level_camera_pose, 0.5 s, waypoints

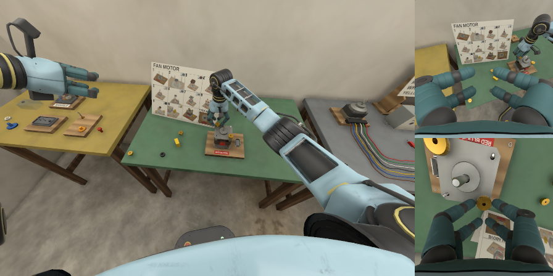R 50 502 492, -1 100 0, -100 -1 -7, 27, tips 19 -22 131, 19 22 131, -19 10 128, -19 -10 128. L -301 206 349, 35 57 74, 90 0 -43, 24, tips 19 20 109, 19 -20 109, -19 -20 109, -19 20 109. Base. Camera 1443, 0 79 61, 100 0 0
R513626373499600500400499493027t500500500i500500500m500500500r500500500 L425551337535557574590500457024t500500500i500500500m500500500r500500500 B500500500

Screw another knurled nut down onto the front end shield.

R508625369499600500486500401028i500501500m500511502r500489502
